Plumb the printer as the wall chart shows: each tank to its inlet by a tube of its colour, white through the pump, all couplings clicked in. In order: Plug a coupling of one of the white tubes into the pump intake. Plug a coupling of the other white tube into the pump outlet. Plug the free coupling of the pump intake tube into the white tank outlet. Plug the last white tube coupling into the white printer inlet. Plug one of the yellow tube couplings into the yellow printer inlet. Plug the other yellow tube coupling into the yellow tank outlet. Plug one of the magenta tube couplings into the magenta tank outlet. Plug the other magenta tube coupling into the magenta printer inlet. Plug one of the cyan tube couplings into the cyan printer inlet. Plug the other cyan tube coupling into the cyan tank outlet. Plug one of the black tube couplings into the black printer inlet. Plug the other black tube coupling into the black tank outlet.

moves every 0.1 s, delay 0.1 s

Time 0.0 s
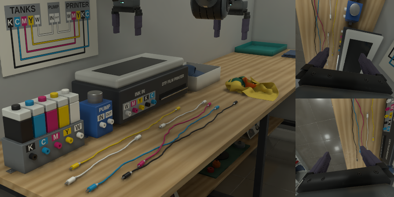C517 R574549598500600500418500558094e541511515 L481549624500600500418500558094e412462612

hold
B500499502
B501495507
B502491513
B502486520
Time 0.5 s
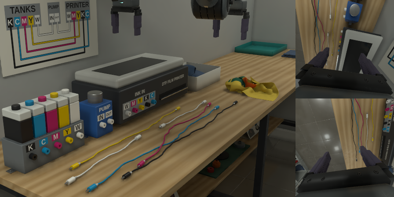C517 R574549599500600500417500556094e543511516 L480549623500600500417500556094e411462610

B503481527
B504477533
B505473539
B506469544
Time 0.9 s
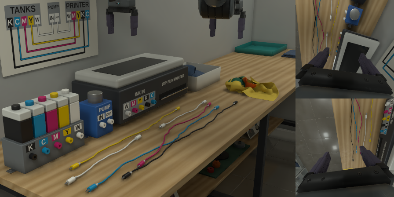C517 R571549606500600500412500548094e548511520 L475549620500600500412500548094e408462600

B507466550
B508463555
B509459560
B510456564
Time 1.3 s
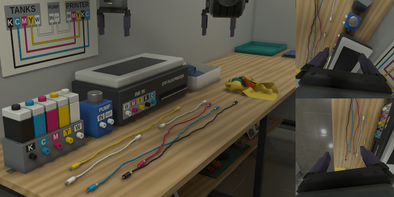C517 R565549615500600500406500534094e554511525 L468549615500600500406500534094e405462588

B510453568
B511451572
B512449575
B512447578
